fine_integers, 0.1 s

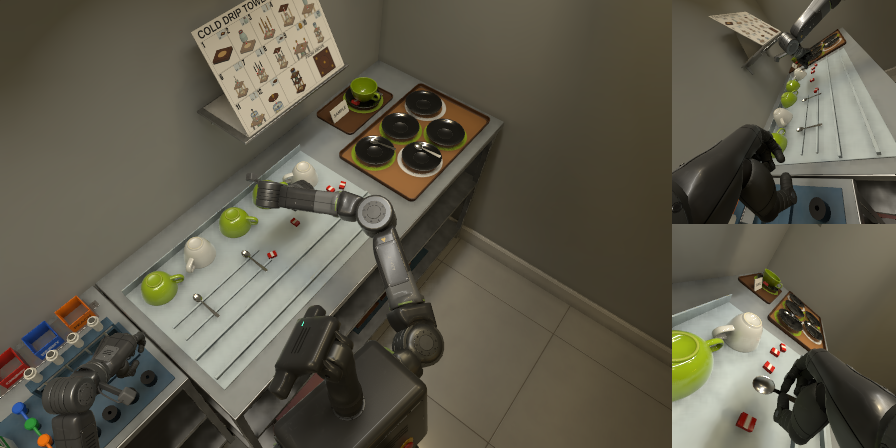R 651 -345 88, 1 -13 -99, 12 -98 13, 0, tips 17 37 107, 19 52 108, 7 44 68, -10 41 61, -22 40 55. L 504 272 168, 11 -18 -98, -59 78 -21, 7, tips 17 -31 106, 18 -62 108, 6 -43 74, -10 -40 66, -22 -39 60. Base. Camera -108 196 1284, 43 -39 -81, -67 -75 0
65104,-34465,8849,30054,1791,37,0,1739,3658,10653,1909,5193,10769,660,4361,6838,-1037,4108,6126,-2181,4009,5544,50362,27220,16757,-9699,29200,-3238,666,1742,-3107,10630,1806,-6217,10828,581,-4329,7393,-1018,-4010,6562,-2158,-3927,5970,0,0,0

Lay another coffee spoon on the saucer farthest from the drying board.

65702,-40013,8944,29793,1650,125,0,1729,3850,10539,1890,5074,10723,656,4358,6823,-1053,4126,6114,-2148,4007,5533,50350,27239,16747,-9701,29202,-3235,700,1749,-3075,10639,1799,-6213,10821,571,-4334,7410,-1021,-4008,6570,-2101,-3909,5931,-4,-1,-1
